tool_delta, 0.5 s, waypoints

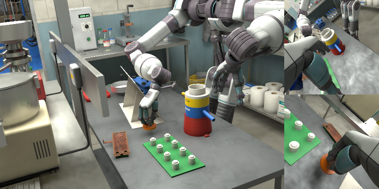R -16 646 1380, 0 100 -1, -78 -1 -63, 1, tips 21 49 153, 33 68 154, 9 74 154. L 301 411 1057, -1 100 0, 24 0 -97, 119, tips 21 22 147, 30 -137 149, 5 -138 150. Base. Camera 716, -3 34 94, 100 9 0

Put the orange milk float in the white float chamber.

R528467355500500494499t501510497i499496498m500495498 L500500500t500500500i500500500m500500500 B500500500
